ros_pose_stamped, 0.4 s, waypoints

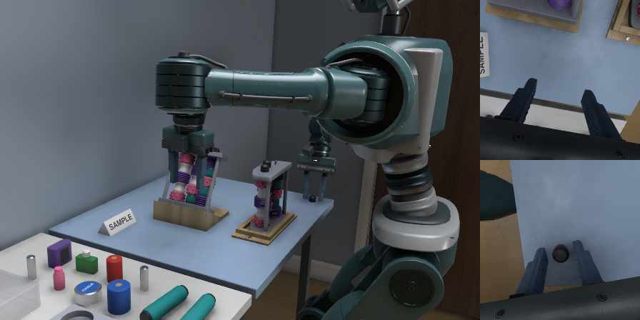R 215 -261 17, -2 26 -97, 100 6 0, 35. L 427 147 153, 1 0 -100, -100 9 -1, 60. Base. Camera -58 1092 510, 34 -90 -28, -93 -36 4
right_pose: {position: {x: 0.2148, y: -0.2614, z: 0.0169}, orientation: {x: -0.681, y: -0.721, z: -0.090, w: 0.096}}
right_gripper: {position: 0.0348}
left_pose: {position: {x: 0.4272, y: 0.1473, z: 0.1528}, orientation: {x: -0.673, y: 0.739, z: -0.003, w: 0.005}}
left_gripper: {position: 0.0601}
base: {forward: 0.0000, left: 0.0000, turn_left: 0.000}

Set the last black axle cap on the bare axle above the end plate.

right_pose: {position: {x: 0.2157, y: -0.2618, z: 0.0169}, orientation: {x: -0.681, y: -0.721, z: -0.090, w: 0.096}}
right_gripper: {position: 0.0078}
left_pose: {position: {x: 0.4270, y: 0.1474, z: 0.1527}, orientation: {x: -0.673, y: 0.739, z: -0.003, w: 0.005}}
base: {forward: 0.0001, left: 0.0001, turn_left: 0.000}
